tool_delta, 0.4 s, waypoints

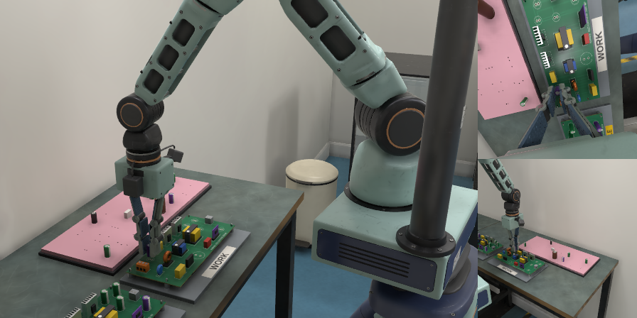R -179 587 956, -1 100 -1, 92 0 -40, 11. Base. Camera 630, 0 39 92, 100 0 0

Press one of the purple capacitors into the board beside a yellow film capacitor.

R500500507500500500489
